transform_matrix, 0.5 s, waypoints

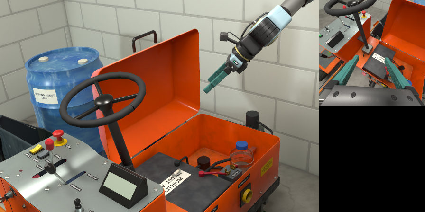R 695 -187 528, 67 -20 -71, -31 -95 -3, 80. Camera 879 999 1060, -1 -89 -45, -99 5 -9
matrix: 0.671 -0.313 0.673 0.695 -0.240 -0.949 -0.202 -0.187 0.702 -0.026 -0.712 0.528; gripper: 0.080

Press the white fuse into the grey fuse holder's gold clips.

matrix: 0.649 0.045 0.759 0.745 0.112 -0.993 -0.037 -0.300 0.752 0.109 -0.650 0.380
